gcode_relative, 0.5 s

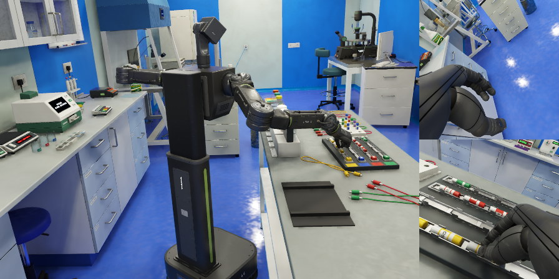R 247 -613 49, 33 27 -91, 63 -77 0, 0, tips 13 33 104, 14 45 106, 5 37 62, -9 34 56, -18 33 50. L 280 532 135, 0 0 -100, -67 -74 0, 36, tips 13 -15 105, 20 -64 105, 6 -64 105, -8 -34 55, -18 -33 50. Base. Camera -1220 -1184 614, 69 64 -32, 66 -75 -6

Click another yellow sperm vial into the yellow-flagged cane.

T1 G91 G1 X-0.2 Y-0.1 Z-4.5
T1 M100 (thumb) 1.0 8.3 -2.8
T1 M100 (index) 0.8 -8.2 -3.2
T1 M100 (middle) 0.5 0.0 -2.6
T1 M100 (ring) 0.1 0.3 -2.3
T1 M100 (little) -0.3 0.0 -1.6
